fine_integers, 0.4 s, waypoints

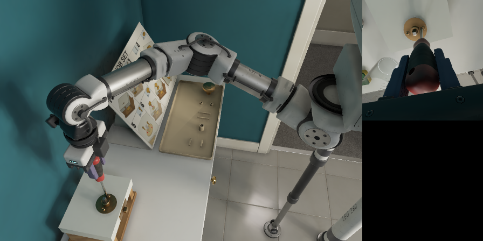R 780 204 287, -1 2 -100, -5 -100 -2, 33. Base. Camera 492 546 926, 13 -63 -76, -98 -19 -1
78037,20354,28664,-31243,848,172,3303,0,0,0

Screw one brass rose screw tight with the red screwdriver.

78062,20324,28052,-30483,6705,143,2390,-11,-8,-1
